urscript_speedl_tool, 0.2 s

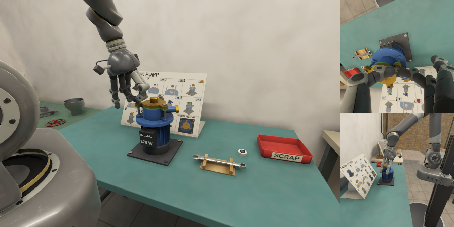R -122 168 567, 26 97 1, -74 19 65, 5, tips 0 -17 159, 30 95 176, 0 12 159, -30 95 176. Camera 371, -1 36 93, 100 2 0

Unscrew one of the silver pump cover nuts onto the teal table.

speedl(in_tool([0.000, 0.000, 0.000, -0.02, -0.01, -1.83]), a=5)
rq_move(255)
set_thumb([0.000, 0.000, 0.000])
set_index([0.000, 0.000, 0.000])
set_middle([0.000, 0.001, 0.005])
set_ring([0.000, 0.000, 0.000])
